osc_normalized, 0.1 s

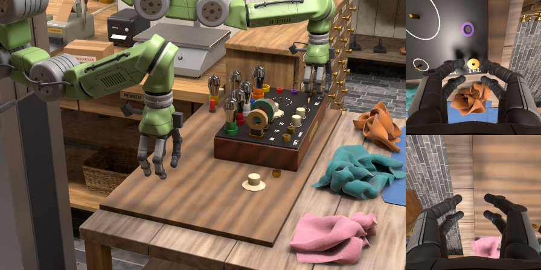R 472 -269 151, 0 0 -100, 0 100 0, 40, tips 18 -28 146, 18 28 146, -18 28 146, -18 -28 146. L 672 421 108, 7 -1 -100, 10 99 0, 31, tips 18 23 147, 18 -24 147, -18 -23 147, -18 23 147. Base. Camera 1027 -1399 821, -34 84 -43, 93 37 0

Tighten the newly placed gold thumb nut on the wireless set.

[0.000, 0.000, 0.000, 0.000, 0.000, 0.000, 0.36, 0.000, 0.000, 0.000, 0.000, 0.000, 0.000, 0.000, 0.000, 0.000, 0.000, 0.000, 0.000, -0.004, 0.020, 0.001, 0.002, -0.005, 0.319, 0.50, 0.000, 0.000, 0.000, 0.000, 0.000, 0.000, 0.000, 0.000, 0.000, 0.000, 0.000, 0.000, 0.000, 0.000, 0.000]
